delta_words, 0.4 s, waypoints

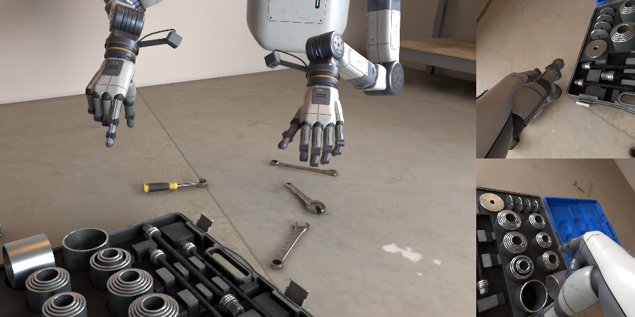R -216 315 889, 0 100 0, -13 0 -99, 72, tips 15 -12 123, 15 106 124, 6 44 74, -10 40 67, -21 39 60. L 149 346 865, 0 100 0, 13 0 99, 0, tips 64 -97 79, 23 -81 105, 5 -86 112, -13 -81 108, -32 -72 93. Camera 643, 2 38 93, 100 -4 0

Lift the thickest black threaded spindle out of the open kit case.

R down 10 close 1t500500500i500500500m500500501r500500500l500500500 L down 10t501501500i500500500m500502500r500503498l501503498
